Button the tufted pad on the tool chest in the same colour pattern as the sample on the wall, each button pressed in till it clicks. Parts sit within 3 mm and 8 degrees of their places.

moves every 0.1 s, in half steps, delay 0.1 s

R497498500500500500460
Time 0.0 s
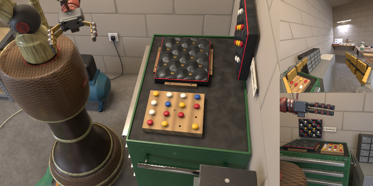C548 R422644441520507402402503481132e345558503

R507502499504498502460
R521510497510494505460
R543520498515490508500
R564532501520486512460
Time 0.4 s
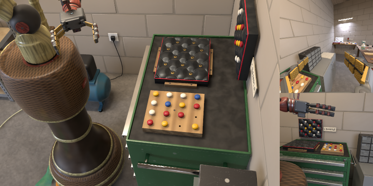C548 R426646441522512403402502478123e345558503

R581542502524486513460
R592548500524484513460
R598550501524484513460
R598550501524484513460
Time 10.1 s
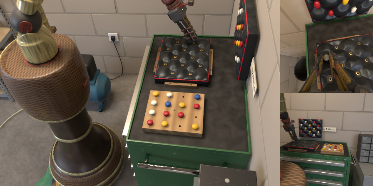C548 R539709525547587484468500405022e432576521

hold
R496506498
R496514498500500500510
R496512498500500500508
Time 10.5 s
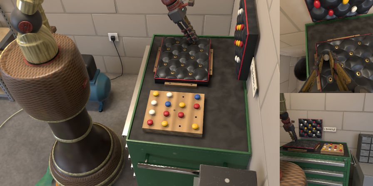C548 R538711525547587484468500405022e433576521

R499502498
hold
hold
hold
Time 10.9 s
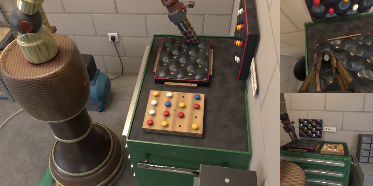C548 R539712525547587484468500405032e433578521

R496494498
R499480498
R504466499500500500484
R514468498
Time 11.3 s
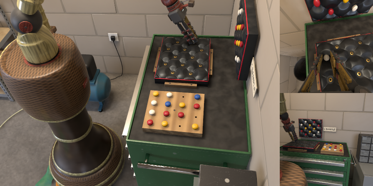C548 R539710525547587484468500405029e433577521

R520486499
R516496500
hold
hold
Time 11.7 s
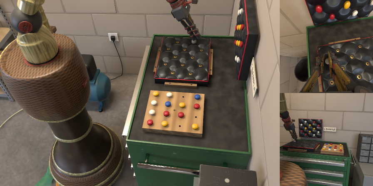C548 R543708525547587484468500405014e434577520

R496494498499500498486
hold
hold
hold
